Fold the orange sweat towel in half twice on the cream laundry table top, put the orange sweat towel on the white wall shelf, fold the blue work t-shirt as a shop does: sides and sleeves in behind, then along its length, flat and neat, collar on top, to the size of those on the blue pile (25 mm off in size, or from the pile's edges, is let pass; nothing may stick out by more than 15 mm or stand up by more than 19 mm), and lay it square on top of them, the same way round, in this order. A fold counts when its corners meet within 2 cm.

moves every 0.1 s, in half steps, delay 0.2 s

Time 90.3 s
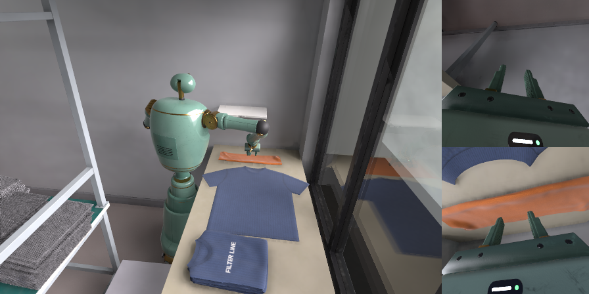C528 R562755692506588547401501510050e563662609 L432772743514595528410500544040e355712746

R503500518 B491497500
R501500522 B490496500
R503498522 B489496500
R503498524 B488496500
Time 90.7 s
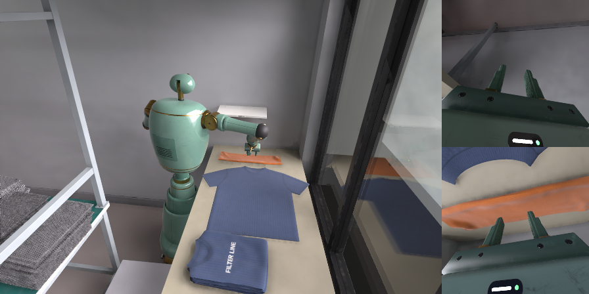C528 R562755692506588547401501510050e563667605 L432772739514595528410500544040e354712742

R502500528 B487495500
R502500530 B486495500
R504500530 B485495500
R504498530 B485495500
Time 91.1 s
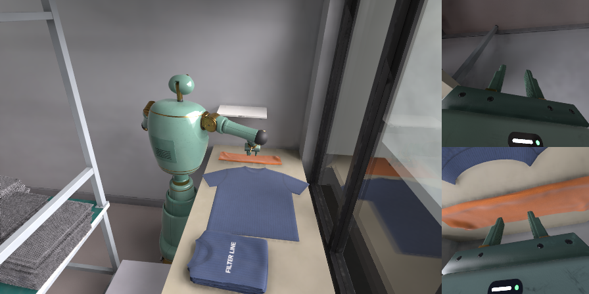C528 R562755692506588547401501510050e561676600 L431772734514595528410500544040e353712736

R505498532 B485495500
R505498532 B484494500
R503498532 B484494500
R502498530 B485495500
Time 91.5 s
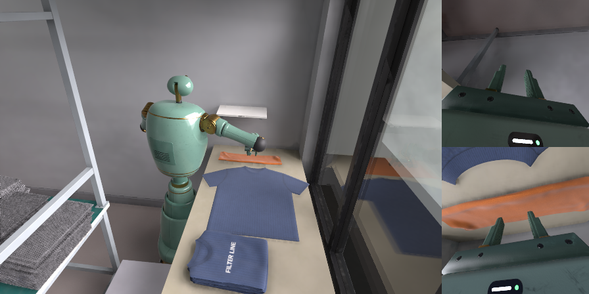C528 R562755692506588547401501510050e559684597 L430772727514595528410500544040e352712729

R502500530 B486495500
R504500530 B486495501
R504500526 B487495500
R503498524 B488495500
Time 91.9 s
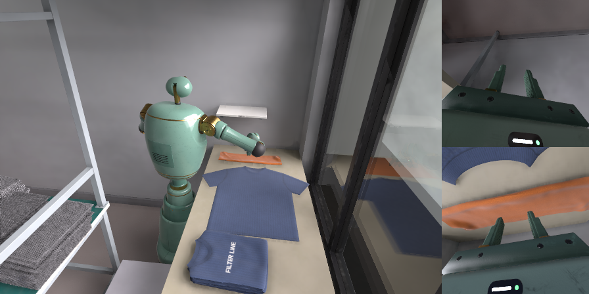C528 R562755692506588547401501510050e558691595 L429772720514595528410500544040e351712722

R503498522 B489496500
R503498522 B490497500
R501500518500500500500 B491497500
R500500514 B493497500
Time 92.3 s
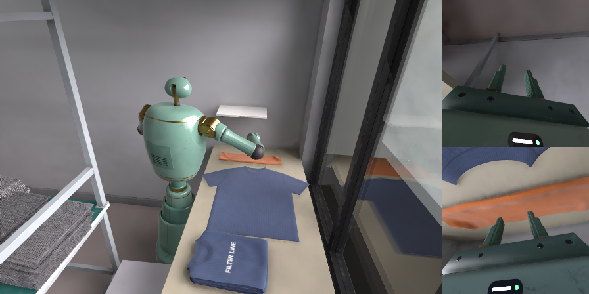C528 R562755692506588547401501510050e556695594 L428772714514595528410500544040e351712717

R501500510 B495498500
R503498508 B496499500
hold
hold
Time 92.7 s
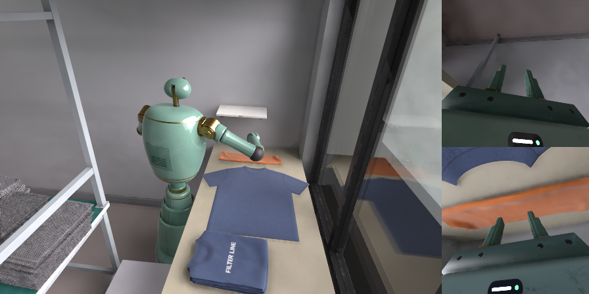C528 R562755691506588547401501510050e556696594 L428772712514595528410500544040e350712715

hold
R499500510
R497502521
R496506531
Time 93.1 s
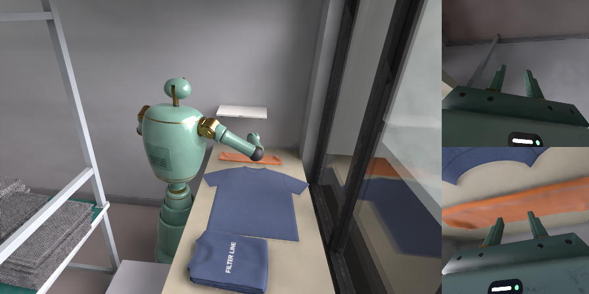C528 R562755692506588547401501510050e556697595 L428772712514595528410500544040e350712714

R498510539500502500500
R498518543
R498524543500502500500
R497526537500502502500
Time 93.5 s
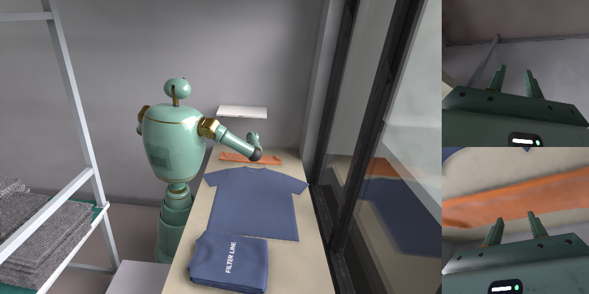C528 R562758700506588547401501511050e553702602 L428772712514595528410500544040e350712714

R500528528
R501532518500502500500
R500532512
R501526506
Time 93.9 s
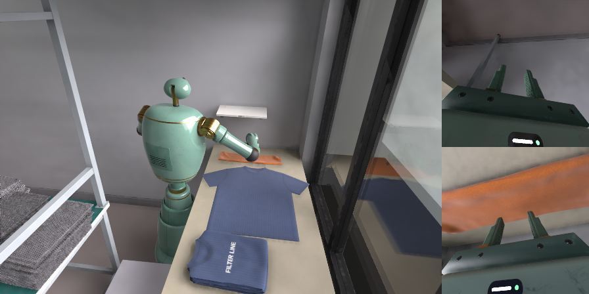C528 R562764707505588546401500512050e550707610 L428772712514595528410500544040e350712714

R500518502
R500510500
hold
hold
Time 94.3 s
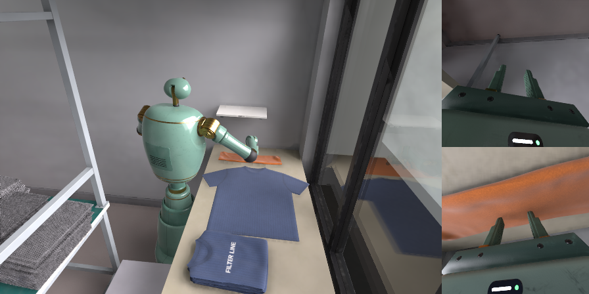C528 R562769708506588546401500512050e549709611 L428772712514595528410500544040e350712714

hold
R500500500
R500504500
R500506500
R500506498
R500506498
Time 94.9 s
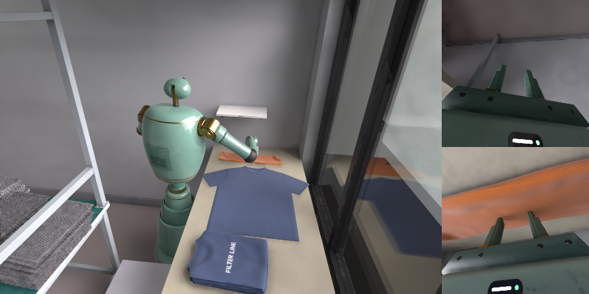C528 R562770708506588546401500513050e549710611 L428772712514595528410500544040e350712714

R500508498
hold
R500506498
hold
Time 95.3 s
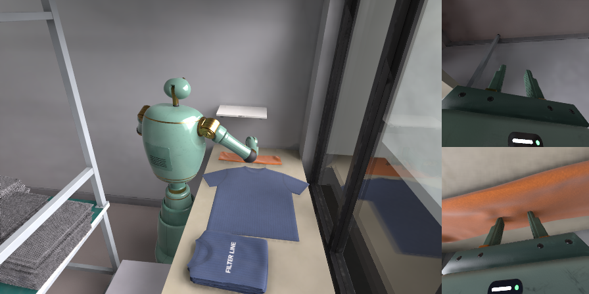C528 R562770708506588547401500513050e548710611 L428772712514595528410500544040e350712714

R500508498
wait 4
R500506498500500500493
hold
hold
R500508500498500500500
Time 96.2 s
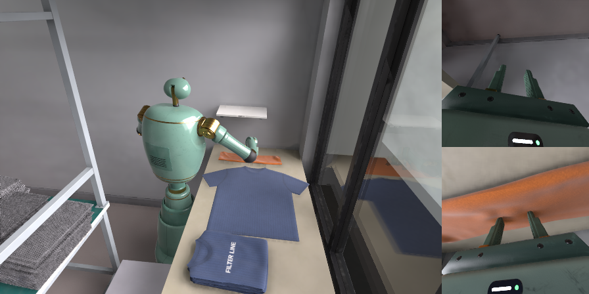C528 R562770708506588547401500513044e548710611 L428772712514595528410500544040e350712714

R500508500498500500495
hold
hold
R500506498
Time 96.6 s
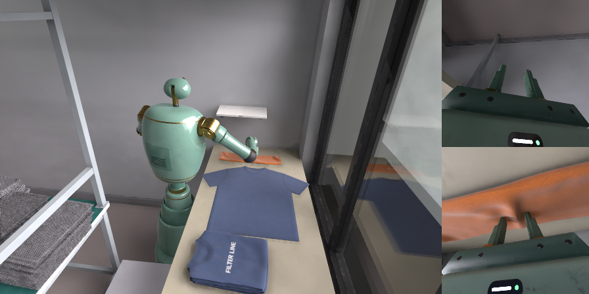C528 R562770708506588547401500513039e548710611 L428772712514595528410500544040e350712714

R500506498498500500493
hold
R498508498
hold
R500508498500500500495
hold
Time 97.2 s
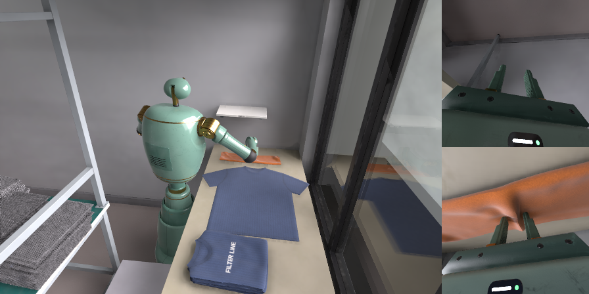C528 R562770708506588547401500513032e548710611 L428772712514595528410500544040e350712714

R500506498
hold
R500508498498500500493
hold
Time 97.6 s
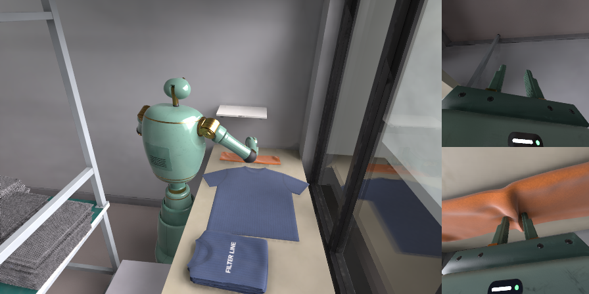C528 R562770708506588547401500513028e548710611 L428772712514595528410500544040e350712714

hold
hold
R500506498498500500494
hold
hold
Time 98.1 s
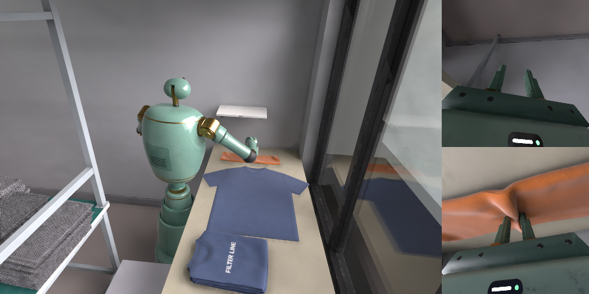C528 R562770708506588547401500513017e548710611 L428772712514595528410500544040e350712714

R500508498
R500508498500500500493
hold
hold
hold
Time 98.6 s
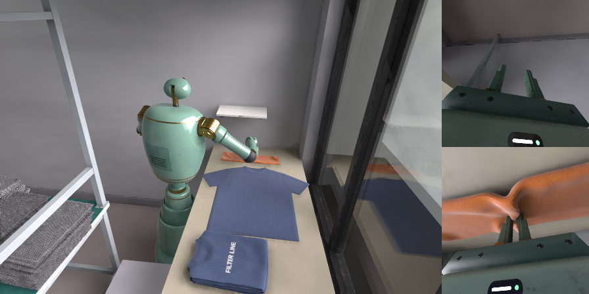C528 R562770708507588547401501513012e548710611 L428772712514595528410500544040e350712714

R500506498498500502495
hold
R500508498498500500495
R500508498498500500495
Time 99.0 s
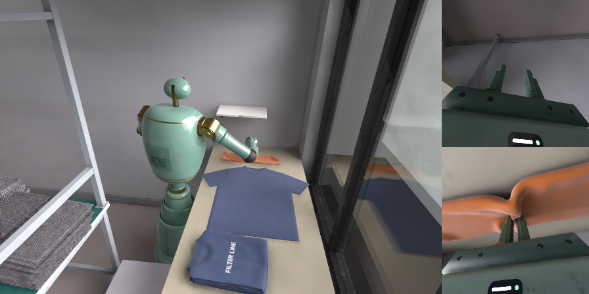C528 R562770708506588547401500513009e548710611 L428772712514595528410500544040e350712714

hold
hold
R500506498
hold
hold
R500508498
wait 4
R500498498
R500488498
